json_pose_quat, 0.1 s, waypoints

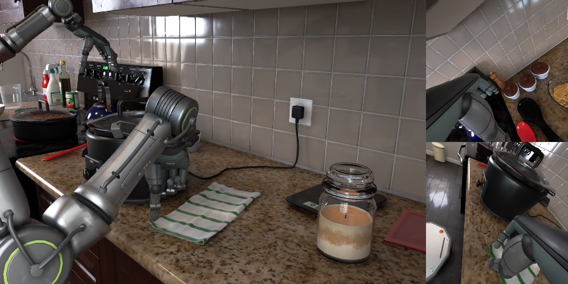R 446 -218 55, -16 -5 -99, 57 81 -14, 12, tips 18 35 148, 18 77 149, 8 51 88, -12 48 79, -26 46 71. L 688 496 307, 0 0 -100, -100 0 0, 114, tips 18 13 147, 25 -124 148, 5 -124 149, -15 -125 145, -33 -123 122. Camera 37 -846 403, 66 71 -26, 73 -68 0
{"right": {"position": [0.446, -0.218, 0.055], "rotation": [0.070, -0.302, -0.950, 0.050], "gripper": 0.012, "thumb": [0.018, 0.035, 0.148], "index": [0.018, 0.077, 0.149], "middle": [0.008, 0.051, 0.088], "ring": [-0.012, 0.048, 0.079], "little": [-0.026, 0.046, 0.071]}, "left": {"position": [0.688, 0.496, 0.307], "rotation": [0.001, 0.707, -0.707, 0.000], "gripper": 0.114, "thumb": [0.018, 0.013, 0.147], "index": [0.025, -0.124, 0.148], "middle": [0.005, -0.124, 0.149], "ring": [-0.015, -0.125, 0.145], "little": [-0.033, -0.123, 0.122]}}

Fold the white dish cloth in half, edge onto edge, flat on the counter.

{"right": {"position": [0.447, -0.219, 0.055], "rotation": [0.070, -0.301, -0.950, 0.049], "thumb": [0.018, 0.034, 0.148], "index": [0.018, 0.078, 0.148], "middle": [0.008, 0.052, 0.088], "little": [-0.025, 0.046, 0.071]}, "left": {"position": [0.689, 0.497, 0.306]}}
